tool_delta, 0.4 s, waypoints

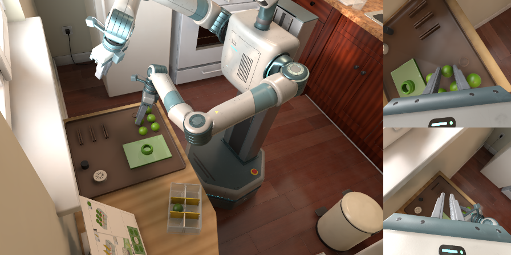R -255 678 815, -37 90 22, 50 -1 86, 17. L -142 1004 897, -31 93 -20, -6 19 98, 38. Base. Camera 1041, 8 75 65, 99 -11 0

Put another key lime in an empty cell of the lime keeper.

R500500500500500500500 L502498490501501500496 B500500499
